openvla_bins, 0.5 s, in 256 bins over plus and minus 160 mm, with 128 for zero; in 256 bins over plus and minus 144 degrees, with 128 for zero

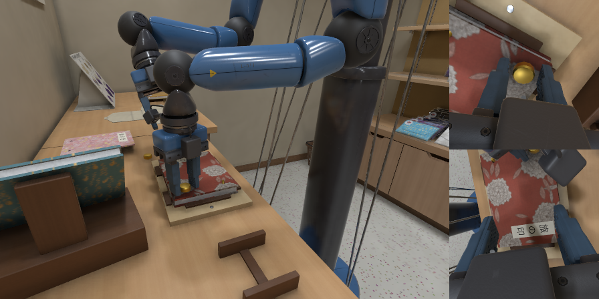R -127 -72 578, 36 93 2, -90 35 -25, 66. L -83 73 514, 0 92 40, -76 26 -59, 35. Base. Camera 323, 0 -92 -40

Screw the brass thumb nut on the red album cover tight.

128 128 128 128 128 128 179 128 129 128 128 95 113 26 128 128 128
